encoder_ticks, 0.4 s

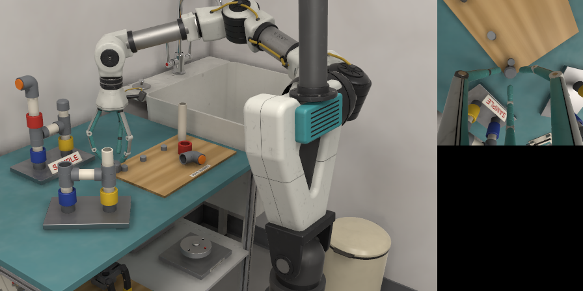R joints 112 19 -115 73 -71 75 109, 632 -22 57, 0 0 -100, -49 87 0, 50, tips 0 -31 199, 27 16 199, -27 16 200. Torso joints 246. Base. Camera -472 880 759, 57 -70 -43, -76 -65 5
3325,2266,735,2882,1243,2903,3289,50,0,-31,199,27,16,199,-27,16,200,246,0,0,2048

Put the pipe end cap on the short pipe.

3305,2264,727,2880,1230,2882,3292,40,0,-26,199,23,14,199,-22,12,200,246,0,0,2048
